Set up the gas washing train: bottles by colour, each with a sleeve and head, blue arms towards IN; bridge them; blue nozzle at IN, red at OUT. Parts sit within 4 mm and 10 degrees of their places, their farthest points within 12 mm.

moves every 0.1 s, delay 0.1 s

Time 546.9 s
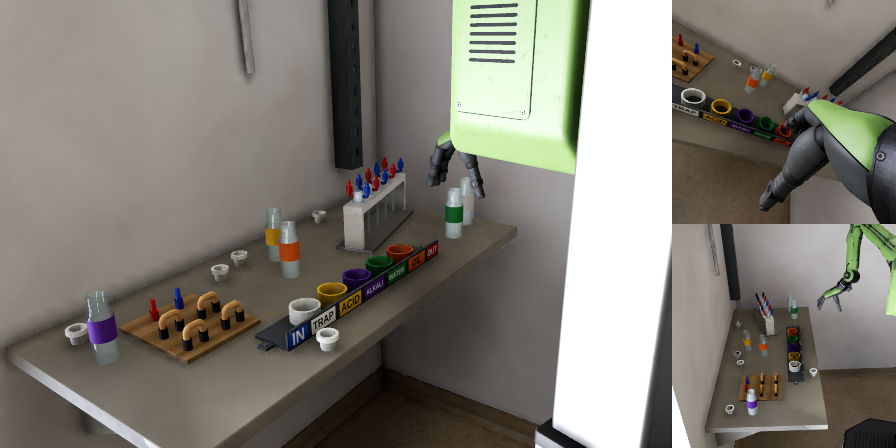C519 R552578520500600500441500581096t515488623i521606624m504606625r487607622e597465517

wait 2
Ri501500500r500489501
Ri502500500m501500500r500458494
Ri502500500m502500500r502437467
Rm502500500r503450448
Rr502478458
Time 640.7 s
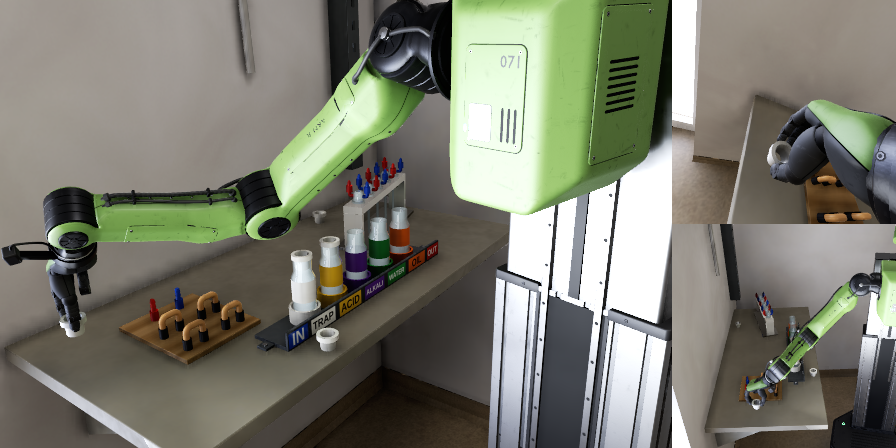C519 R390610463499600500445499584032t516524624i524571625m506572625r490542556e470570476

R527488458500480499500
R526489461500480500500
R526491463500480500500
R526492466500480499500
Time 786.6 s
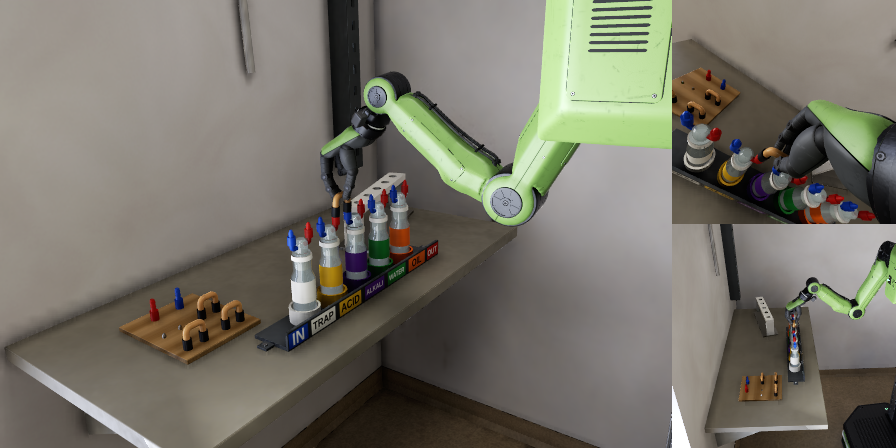C519 R499584533500600497423502564009t514533624i523557625m506556625r490543555e572574491

Rt500497500i500503500m500503500
Rt500497500i500504500m500504500
R500499500i500504500m500504500r500500501
Ri500504500m500504500r500498505
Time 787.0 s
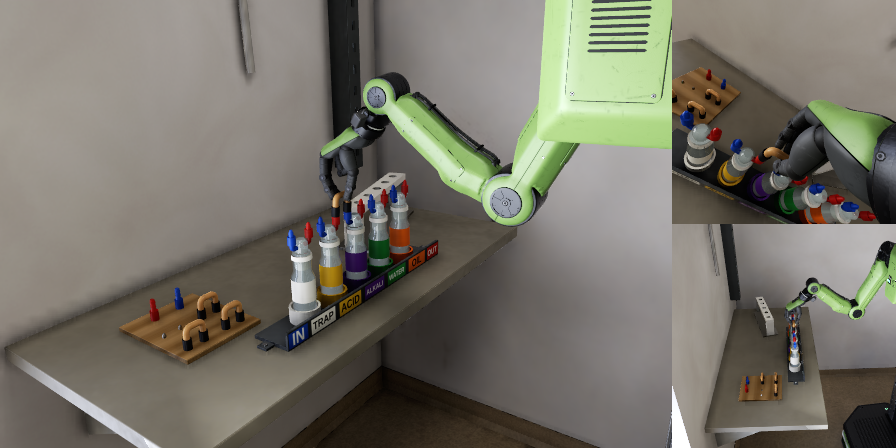C519 R499584533500600497423502564015t514530624i523560625m506560625r490543555e572574491

R500495500t501500500r500497506
R500485500501499500500r500497507
R500477500502498500500t501497500i500504500m500504500r500499506
R500475499502498500500
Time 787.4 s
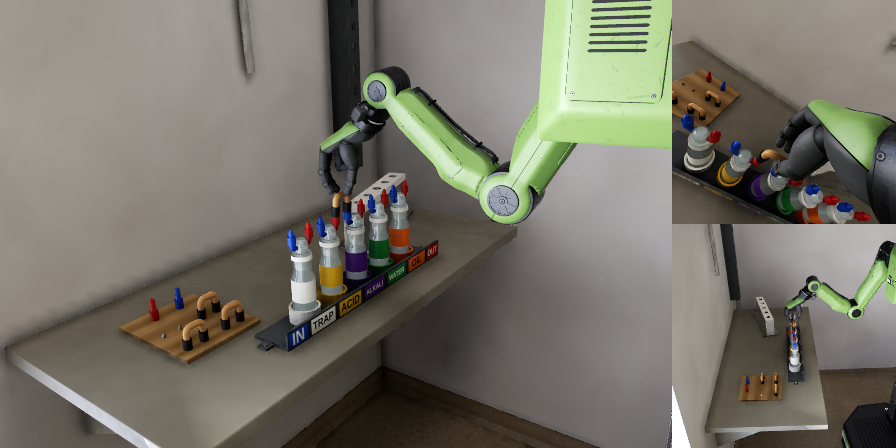C519 R499580533500600498422501563019t515529624i523563625m506563625r490540563e571574492

R500481499502498500500
R500490499
R500497500r500500501
hold
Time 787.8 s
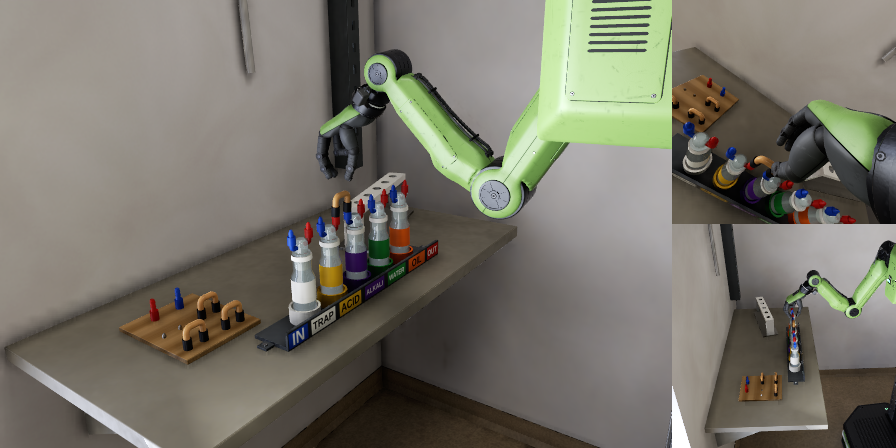C519 R499573533500600500421500561025t515527624i523567625m506567625r490540566e567572493

R500500500
B500500501
B500500508
B500500521
R499500499 B500500534
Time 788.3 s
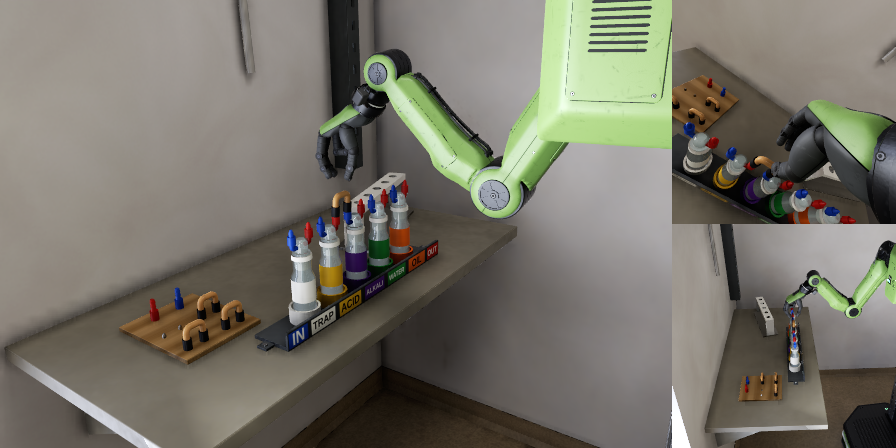C519 R497573532500600500420500560025t515526624i523567625m506567625r490540566e566572493

B500500546
B500500556
R499500499500499500500 B500500564
B500500570
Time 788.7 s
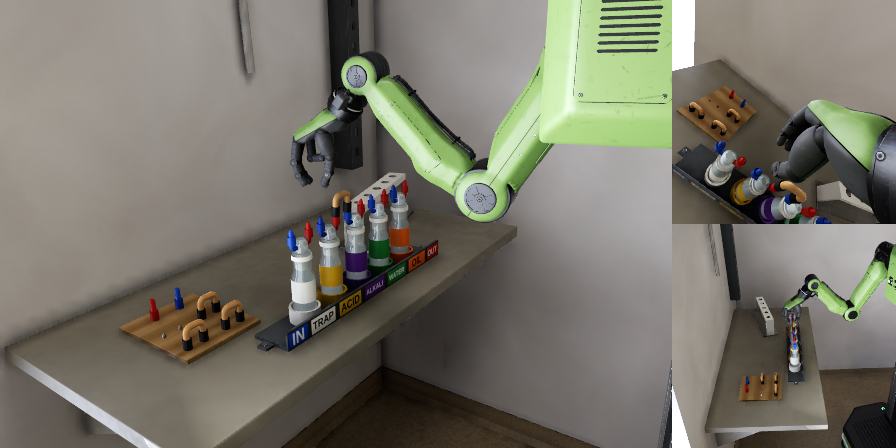C519 R485573520500600500413500550025t515526624i523567625m506567625r490540566e558572489

B500500576
B500500579
B500500580
B500500579
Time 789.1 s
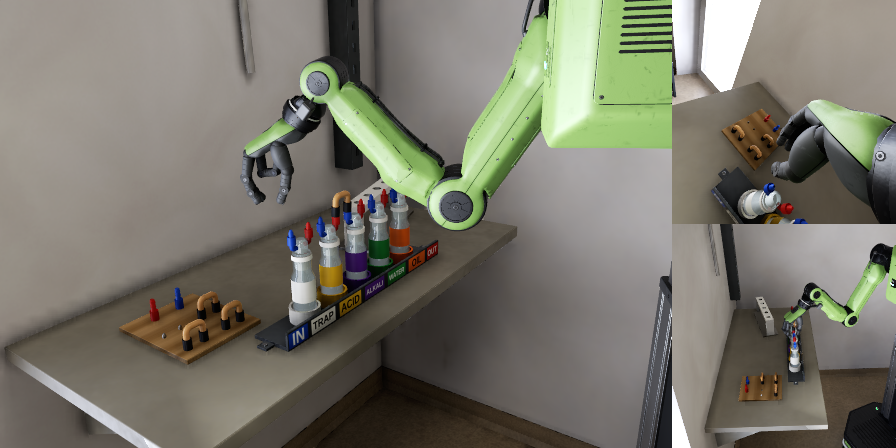C519 R464573490500600500404500527025t515526624i523567625m506567625r490540566e541572477

B500500576
R500500500500500500500 B500500571
B500500564
B500500556
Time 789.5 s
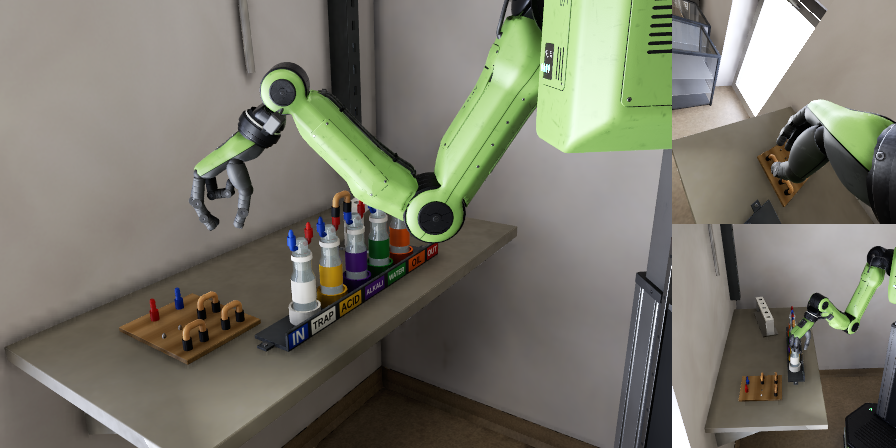C519 R453573464500600500400500508025t515526624i523567625m506567625r490540566e533572468

B500500546
B500500534
R501499501 B500500522
B500500510
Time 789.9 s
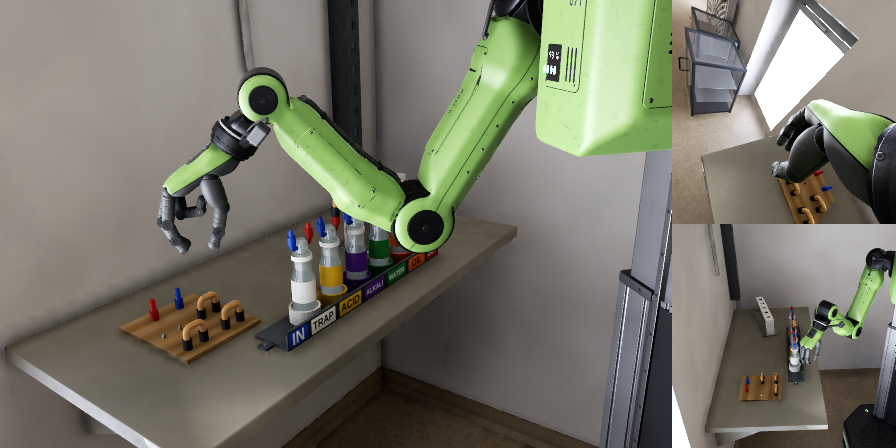C519 R448573443500600500400500493025t515526624i523567625m506567625r490540566e526572458

hold
R500500501
hold
hold
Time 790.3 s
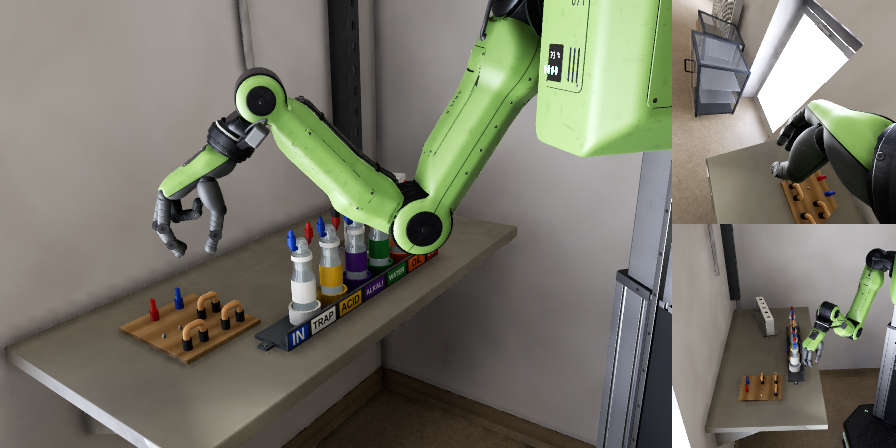C519 R448573442500600500400500492025t515526624i523567625m506567625r490540566e526572458

hold
R498506510500504500500
R496513521500509500500
R494521533500514500500
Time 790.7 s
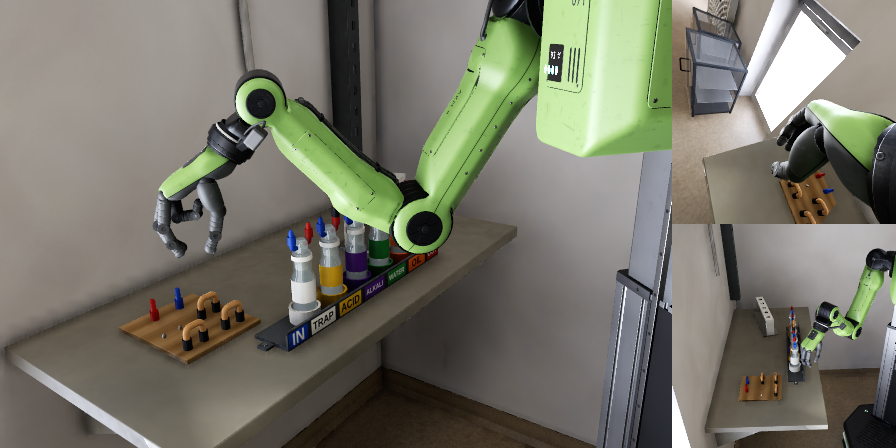C519 R447576446500600500400500498025t515526624i523567625m506567625r490540566e527572462

R492525541500517500500
R491527545500518500500
R491528546500518500500
R491528546500517501500
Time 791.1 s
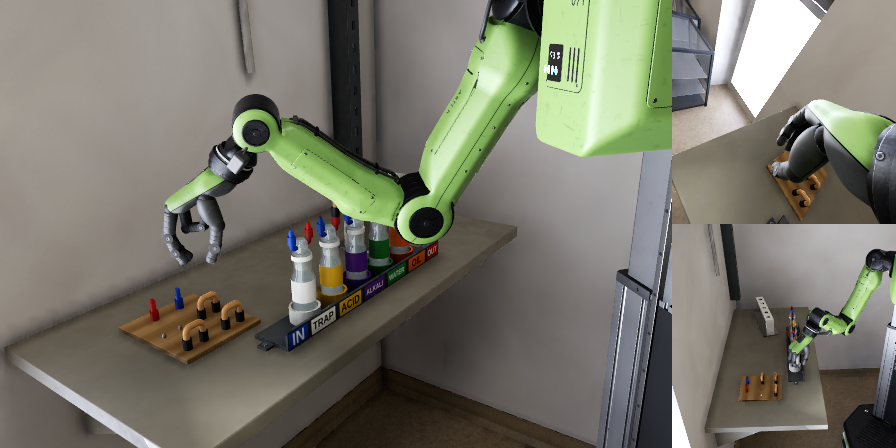C519 R444585461500600500402500520025t515526624i523567625m506567625r490540566e529573472

R491527547500516501500
R491527547500515500500
R491527547500515500500
R491528547500514500500
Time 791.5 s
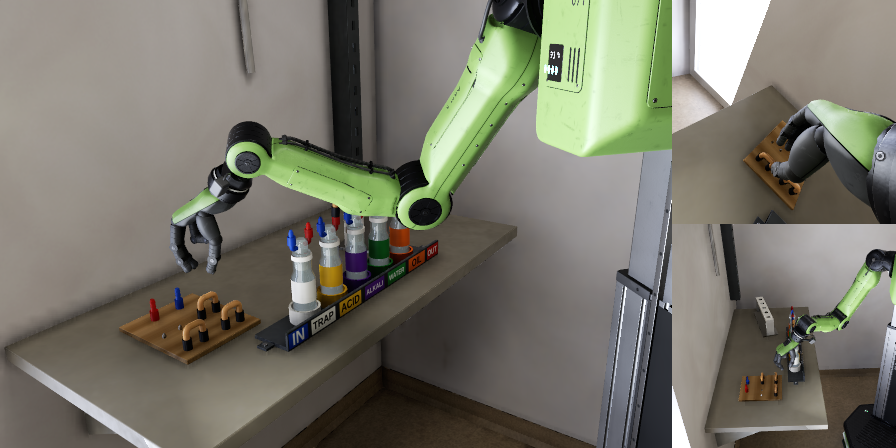C519 R439597480500600500409500542025t515526624i523567625m506567625r490540566e531571483

R491527547500513500500
R491526547500512500500
R491526546500511501500
R492526544501509501500
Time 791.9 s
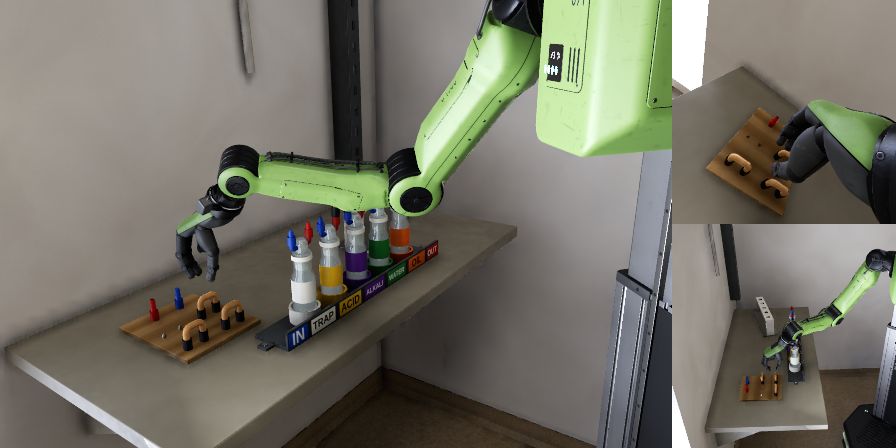C519 R434611502500600500420500560025t515526624i523567625m506567625r490540566e528566491

R493523540501508500500
R495517531500506500500
R497511522
R499506512501501500500
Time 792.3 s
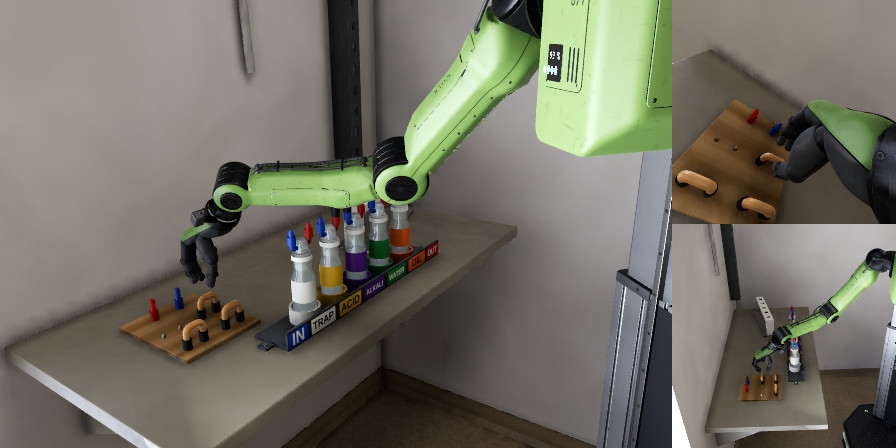C519 R431619515500600500426500567025t515526624i523567625m506567625r490540566e523562493

hold
hold
hold
R501510500500499501500t500502500
R501520501500497501500t500508498i500498499m500497499r500501498
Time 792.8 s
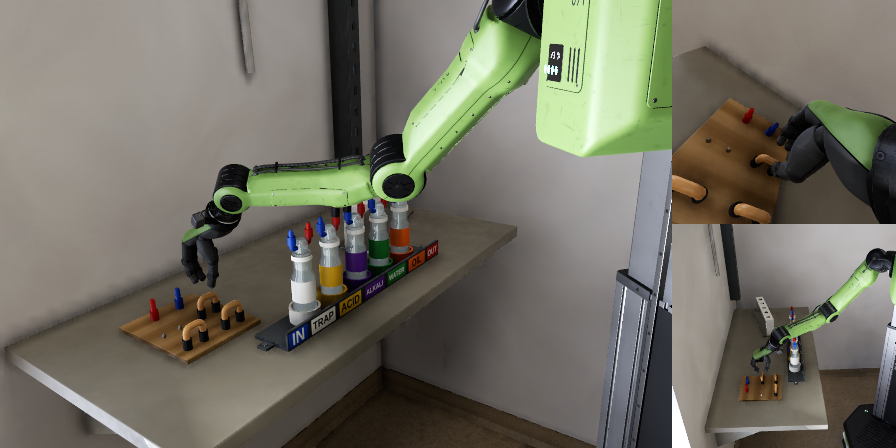C519 R431619516500600500426500567025t515526624i523567625m506567625r490540566e523562493

R501522500500497500500t500502500i501500500m500499500r500501500
R500515500500498500500t501507499i500497500m500497500r500500499
R500508500500499500500t500498501i500500501m500500501r500500501
Rt500502500m500499500
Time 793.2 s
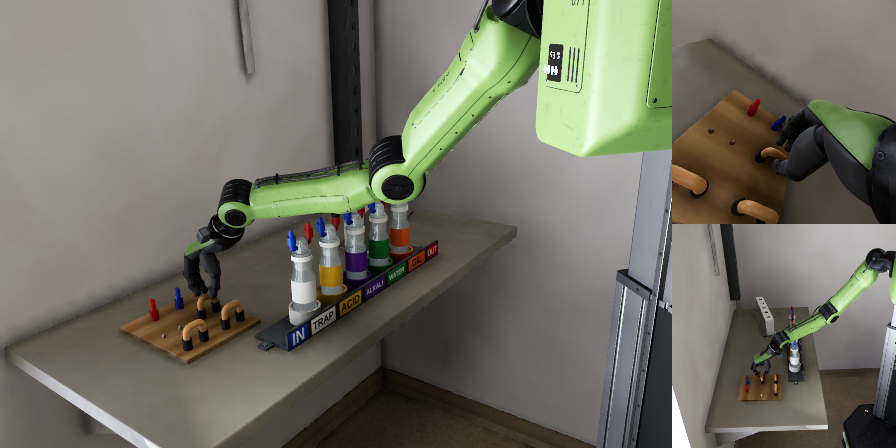C519 R431627516500600500423500564017t515532624i524565625m506565625r490541565e522562492

Rt499496501i500500501m500500501r500500501
Rt500502500i500496500m500496500
Rt500503500i500494499m500495500
Rt500504500i500494500m500495500
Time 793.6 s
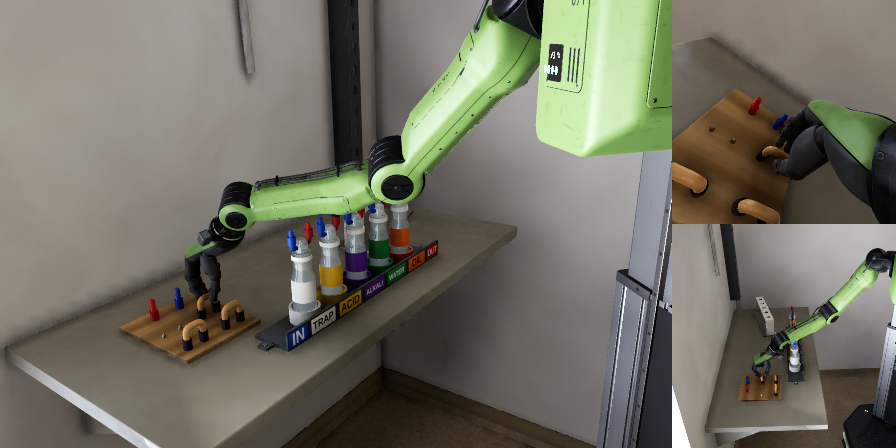C519 R431627516500600500423500564014t515533624i524562625m506561625r490540566e522562492

Rt500503500i500495500m500495500
Rt500503500i500496500m500495500
Rt500499500i500496500m500499500
Rt500506498i500497499m500498498r500500499
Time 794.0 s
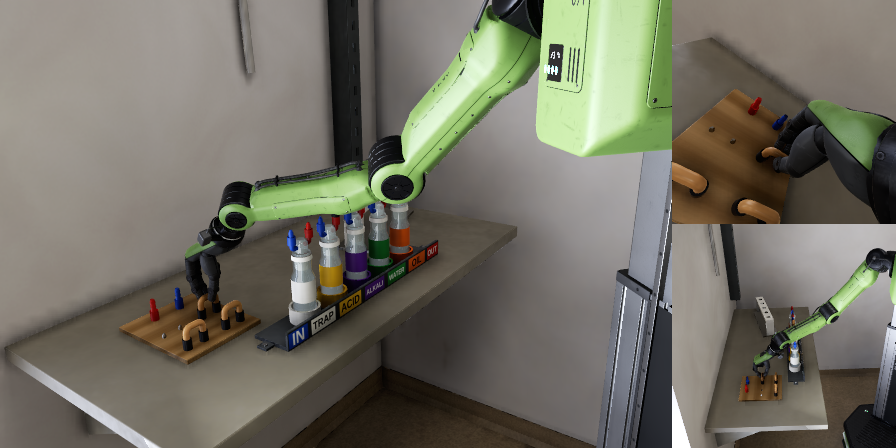C519 R431627516500600500423500564009t515534625i524558626m506558626r490540566e522562492

Rt501513496i499495498m499495497r500500497
Rt502518494i498493497m499493497
Rm499493497r500500497
Ri498492497m500492497r500500497
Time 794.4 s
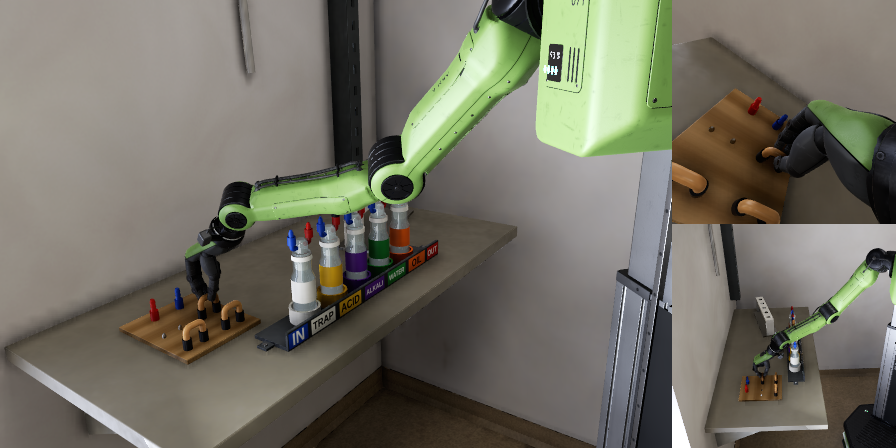C519 R431627516500600500423500564007t515535624i523557625m506558625r490540563e522562492

hold
Rr500500497
hold
Rr500501497
hold
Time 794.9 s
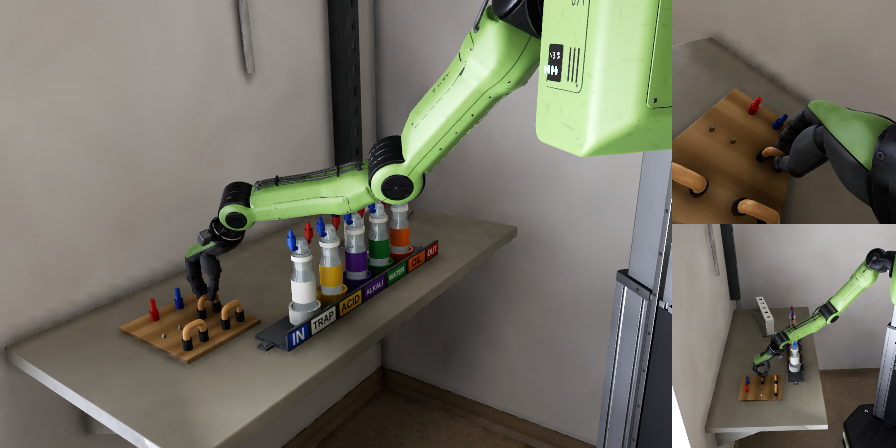C519 R431627516500600500423500564007t515535624i523557625m506557625r490541559e522562492

R499500499
Ri499492497r500501498
hold
hold
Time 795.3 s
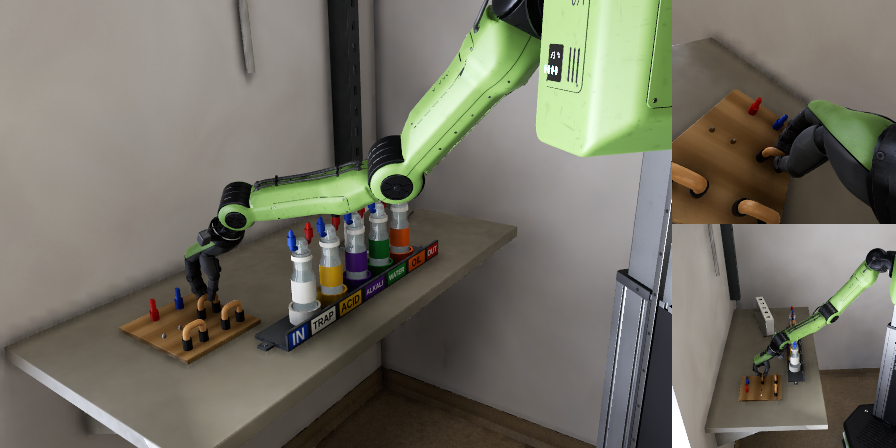C519 R431627516500600500423500564007t515535624i523557625m506557625r490542556e522562492

R500490499500501500500
R500478498500503500500
R502468491
R504464481
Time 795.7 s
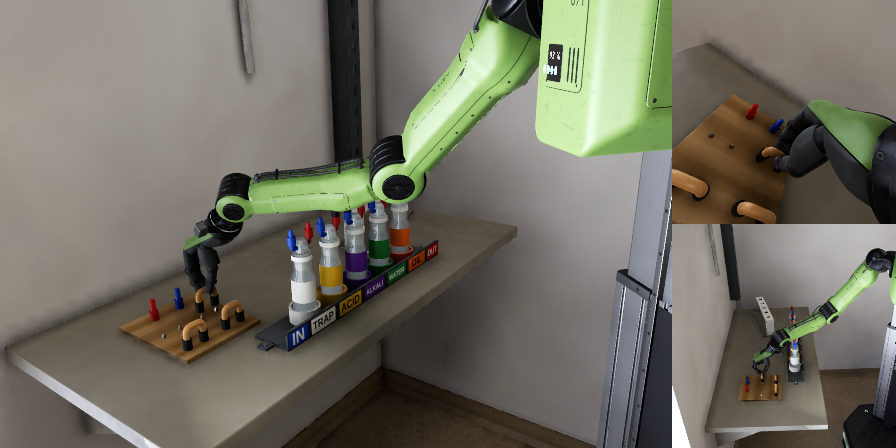C519 R431621516500600500425500566007t515535624i523557625m506557625r490542556e523562493

R505463471500498500500
R505465465500495500500
R505466462500493499500
R505466461500492499500
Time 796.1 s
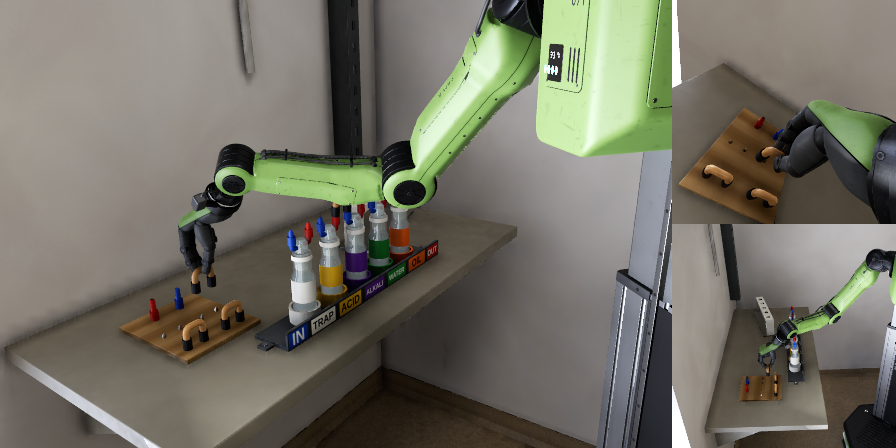C519 R434606504499600500422499563007t515535624i523557625m506557625r490542556e527565493

R505466461500491500500
R506467461500490500500
R506467461500489499500
R505467461500489499500
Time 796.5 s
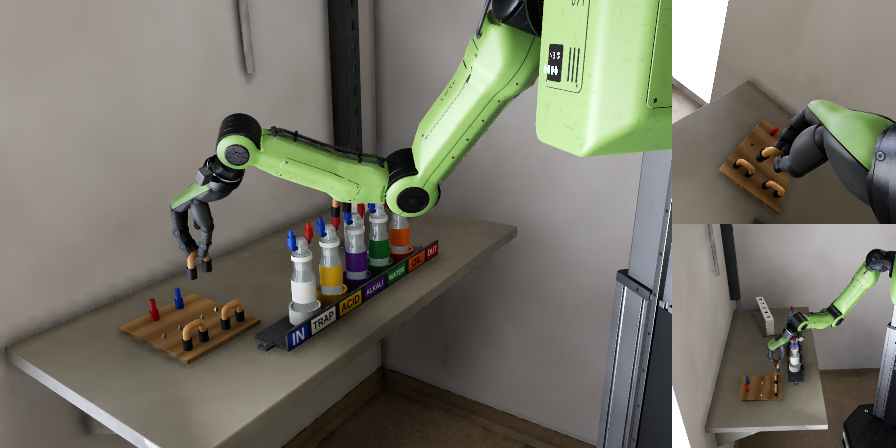C519 R437590486500600501413499550007t515535624i523557625m506557625r490542556e527567487

R504469463500489500500
R504472467500489500500
R503478474500491500500
R502484481500494500500
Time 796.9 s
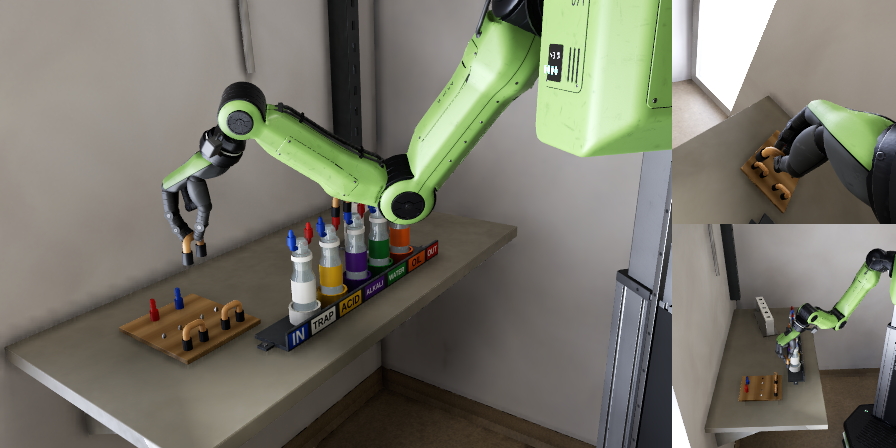C519 R439579474499600501407499537007t515535624i523557625m506557625r490542556e524568482

R501492490
R500497496500499499500
hold
hold
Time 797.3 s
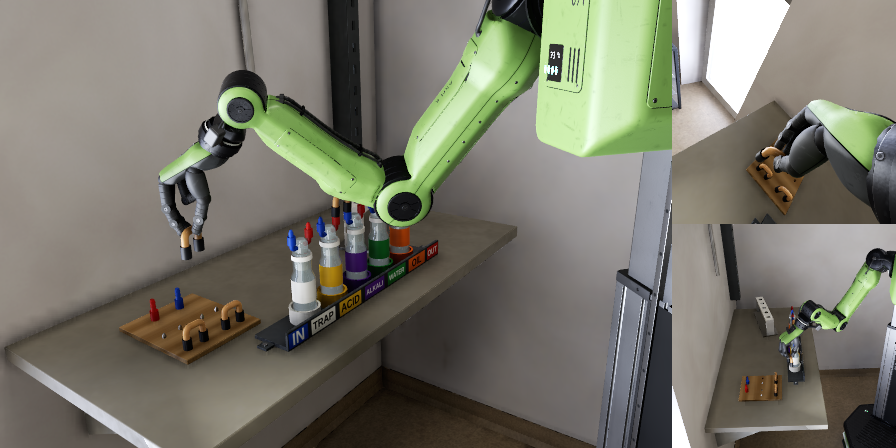C519 R440576470500600500406500533007t515535624i523557625m506557625r490542556e522567478

B500500499
B500500489
B500500472
R501500501 B500500454
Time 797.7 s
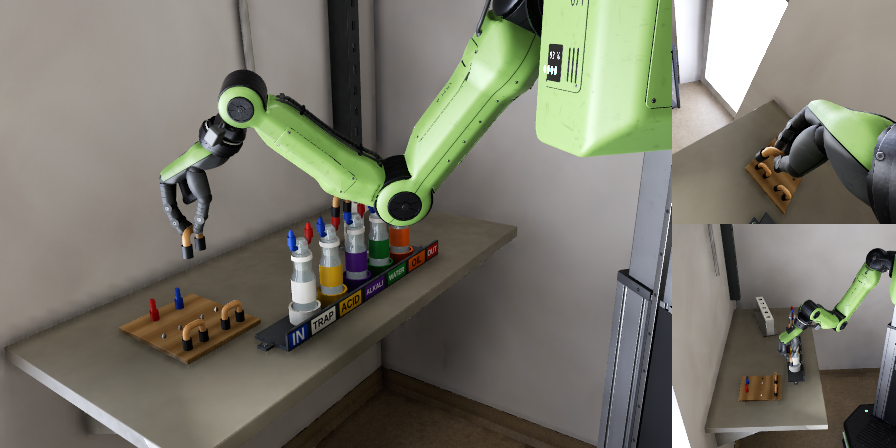C519 R440576473500600500406500535007t515535624i523557625m506557625r490542556e523567479

B500500444
R501500501 B500500445
B500500456
B500500474
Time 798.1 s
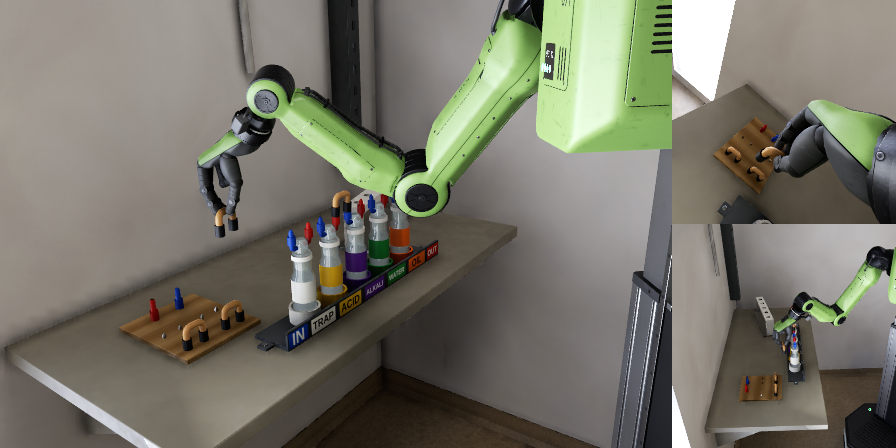C519 R450576496500600500413500549007t515535624i523557625m506557625r490542556e532567489

B496500491
R499500498 B483500501
B467500502
R505497500500500501500 B456500501
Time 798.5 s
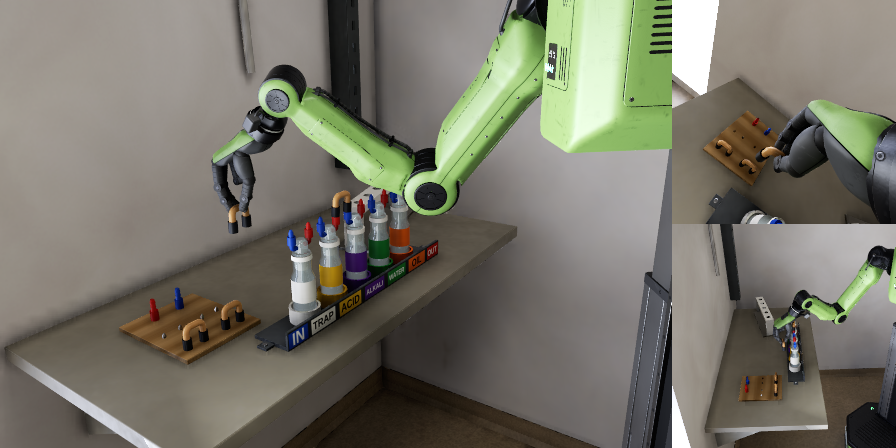C519 R457577499501600500414501551007t515535624i523557625m506557625r490542556e542568491

B454500501
B462500501
B477500500
B493500495
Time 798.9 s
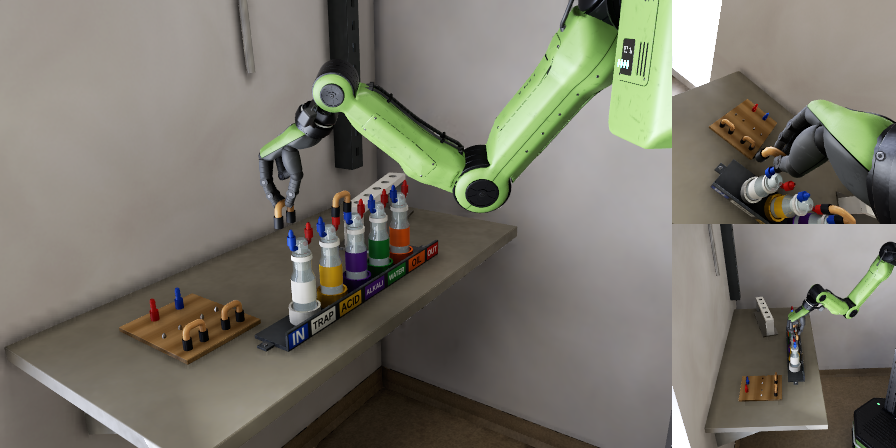C519 R476575499499600500414499551007t515535624i523557625m506557625r490542556e558568491

B501500481
B502500463
R502500501 B500500453
B500500458
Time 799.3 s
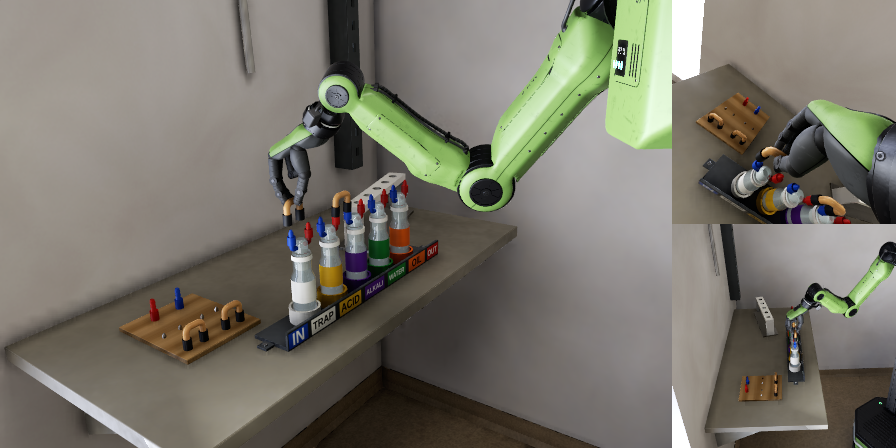C519 R479577508500600500418500557007t515535624i523557625m506557625r490542556e561568493

R502499500 B500500475
hold
R496501498
hold
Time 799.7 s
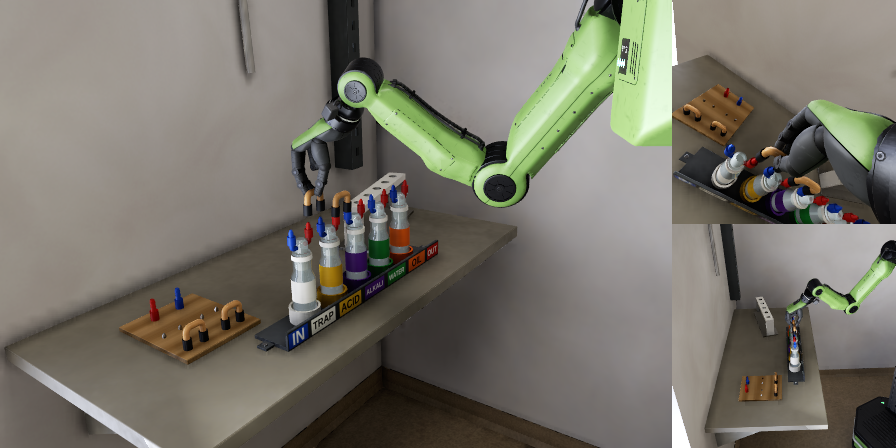C519 R485577517500600500422500562007t515535624i523557625m506557625r490542556e567568498

hold
hold
hold
hold
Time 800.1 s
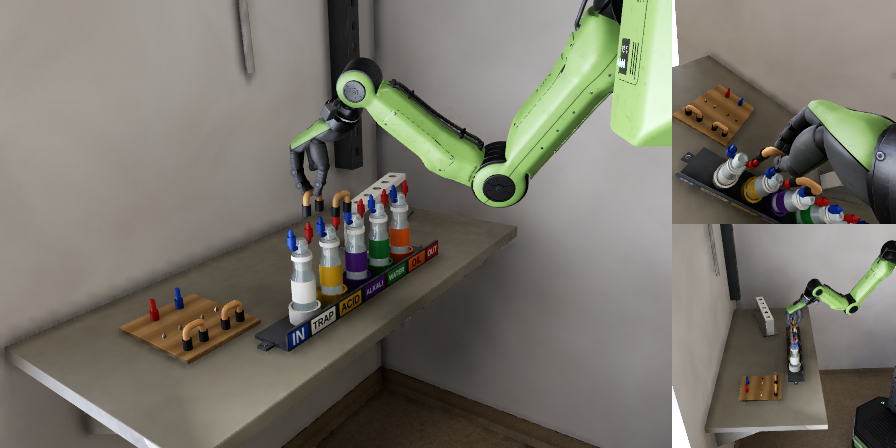C519 R486576517500600500422500562007t515535624i523557625m506557625r490542556e567568497

R499507500500499498500t501518493m499491496r500501500
R499513502500498496500t502520492i499491496m499491495
R500515501m499490495
R500513500500499499500
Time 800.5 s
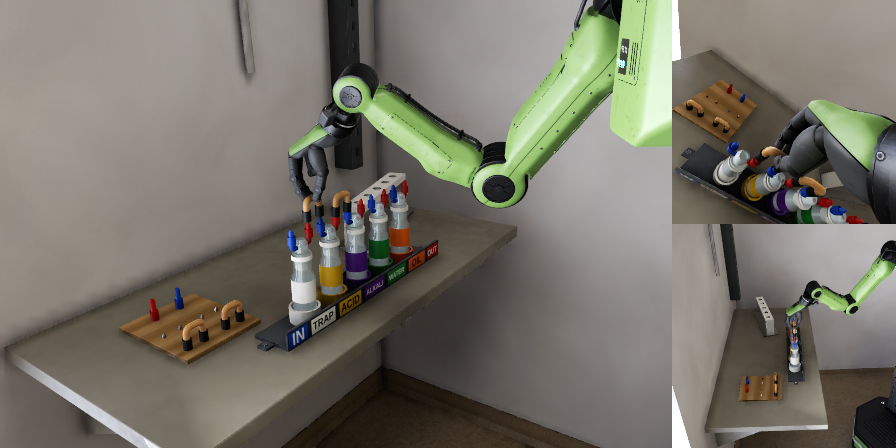C519 R485581517503600500421503561006t515536624i524557625m506557625r490543556e567568497

R500512500
R500511500
hold
R499507500
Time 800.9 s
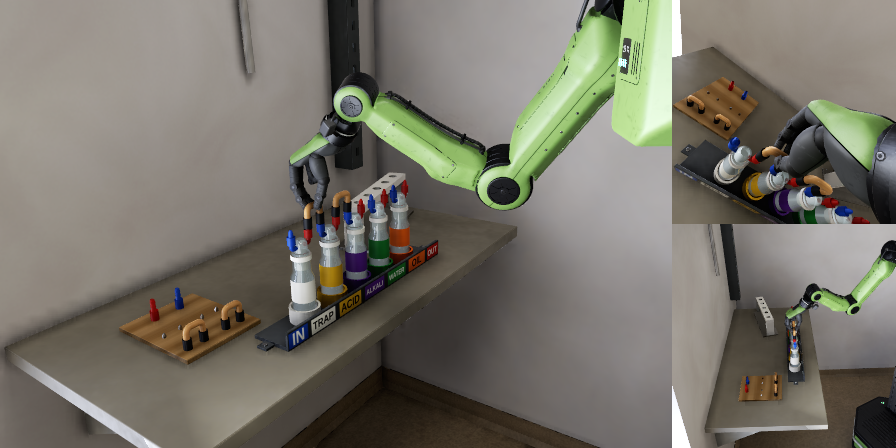C519 R486583517503600500420502560006t515536624i524557625m506557625r490543556e568569497

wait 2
R500503499t502515495i498493498m500493497
R500501500t500505498i499498499m500498499
Rt500499500i500501500m500501500
R500501500t500498500i501502500m500502500
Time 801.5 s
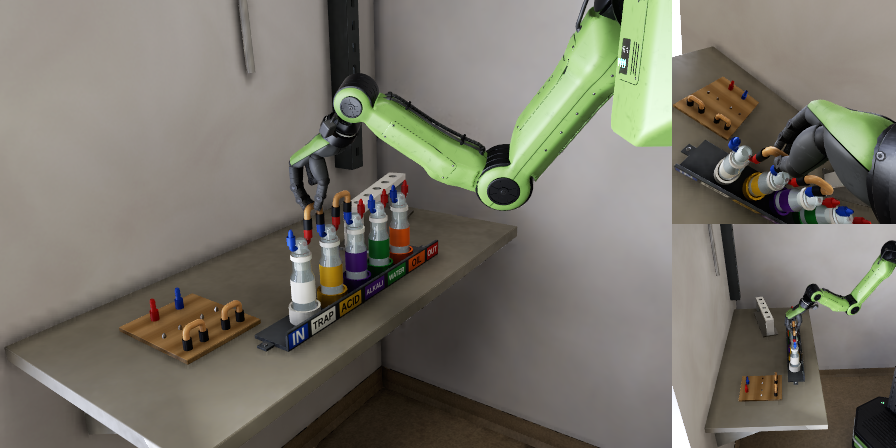C519 R485583517503600500420503560008t515535624i524557625m506558625r490543556e568569497

Rt500497500i501503500m500503500
Rt500497500i500503500m500503500
Rt500498500
R499498500i500502500m500503500r500498504
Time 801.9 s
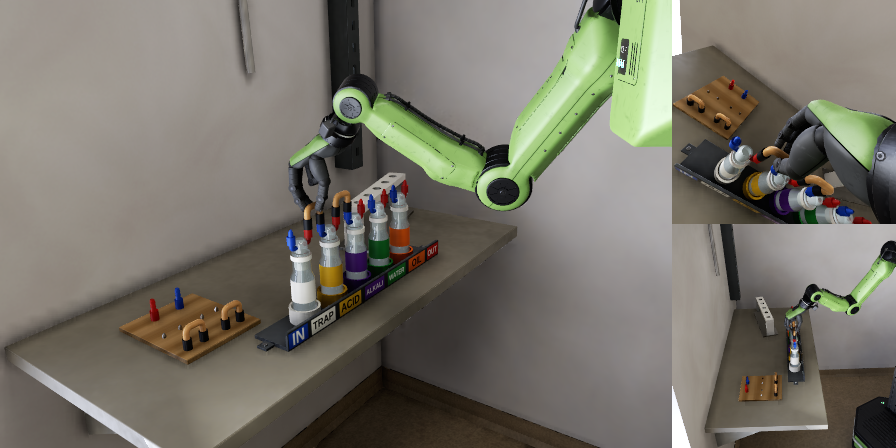C519 R485584517504600500420503560015t515531624i524561625m506561625r490543556e568569497

R500488500500501501500i500502500r500497506
R500478499500502502500t500496500i500505500m500505500r500497507
R501475500500503502500r500499505
R501478500500502502500r500500504
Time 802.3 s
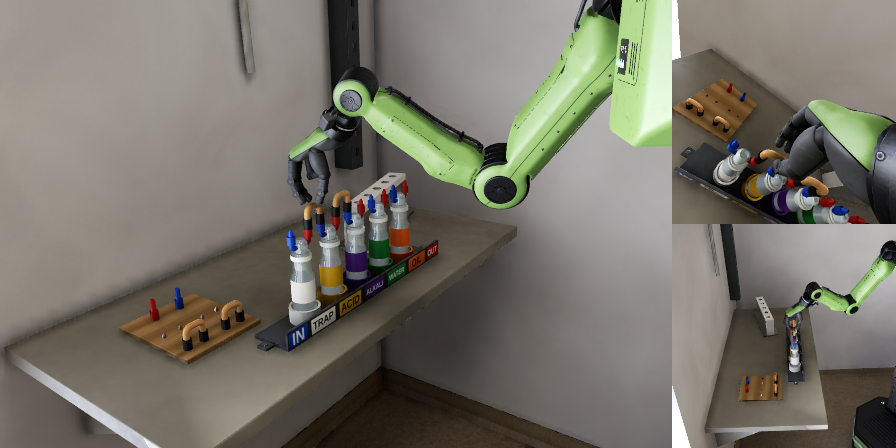C519 R485579517502600500421502561019t515530624i524564625m506564625r490540562e567568497

R500487500500501502500
Rm500501500
R500500500i499501500
hold
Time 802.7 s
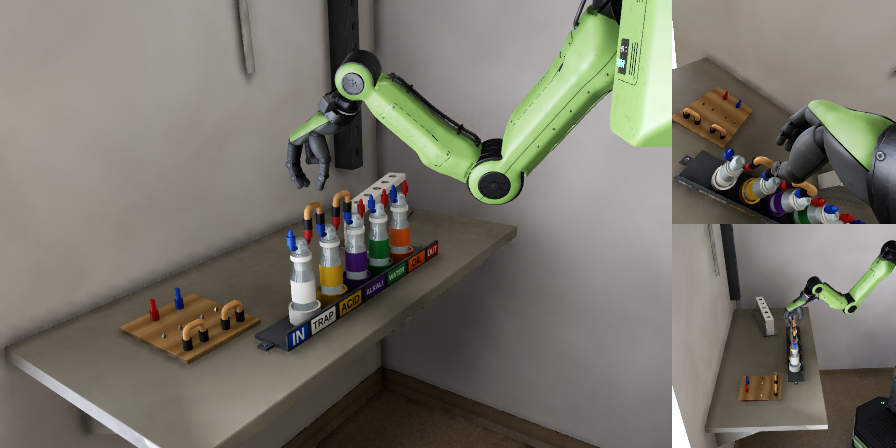C519 R485573517500600500422500563025t514527624i524567625m506567625r490540566e565566498

B500500501
B500500508
B500500522
R499500499 B500500538
R499500498 B500500553
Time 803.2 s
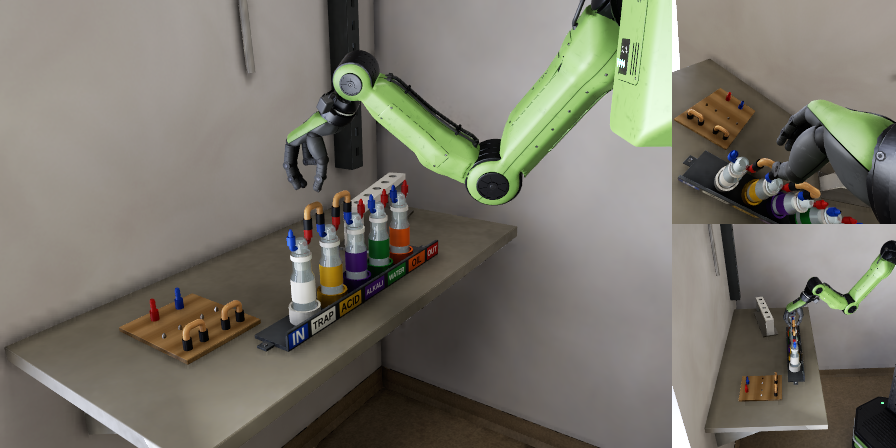C519 R483573514500600500421500561025t514527624i523567625m506567625r490540566e563566497

R499500498 B500500563
B500500570
B500500573
R500499500 B500500574
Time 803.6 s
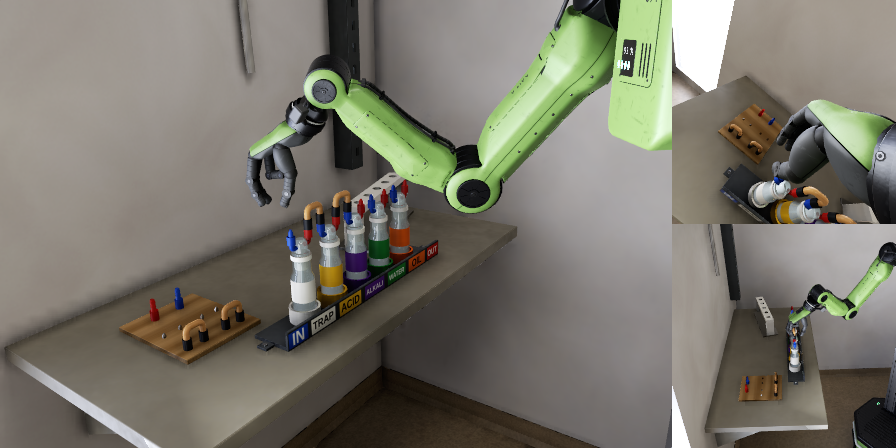C519 R469573489500600500411500546025t514527624i523567625m506567625r490540566e551567487

B500500569
B500500561
B500500550
B500500537
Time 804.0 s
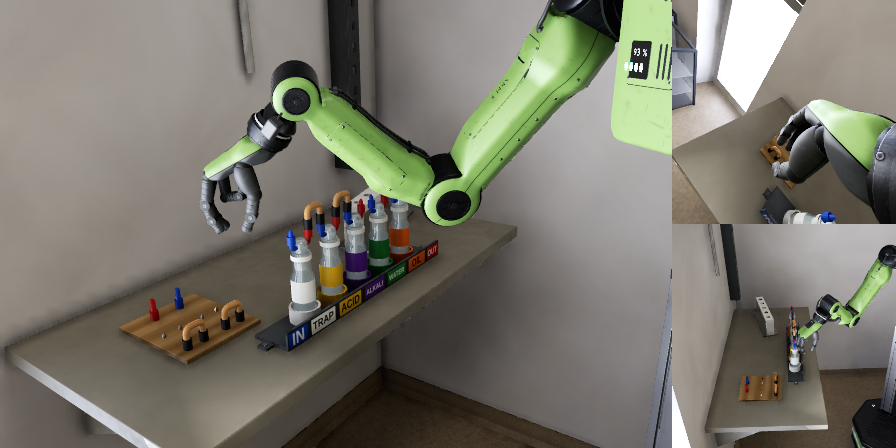C519 R458573458500600500404500528025t514527624i523567625m506567625r490540566e539566472

R501500501 B500500521
hold
R501500501
hold
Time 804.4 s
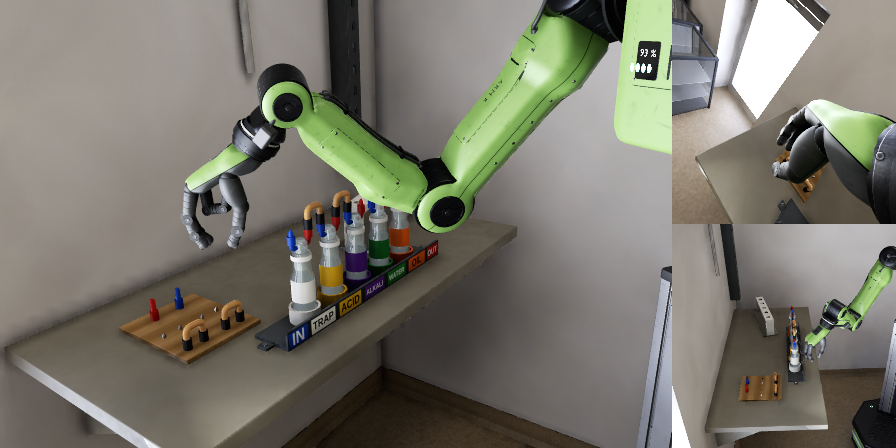C519 R456573447500600500402500520025t514527624i523567625m506567625r490540566e536566467

R500500500
hold
hold
R499507509500503500500
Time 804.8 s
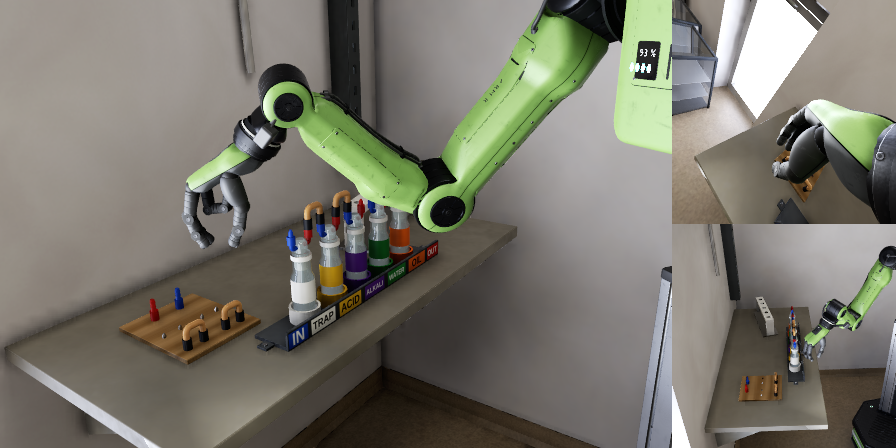C519 R456573447500600500402500521025t514527624i523567625m506567625r490540566e536566467

R497515519500507500500
R495523530500511499500
R494528537500514500500
R494532540500515500500
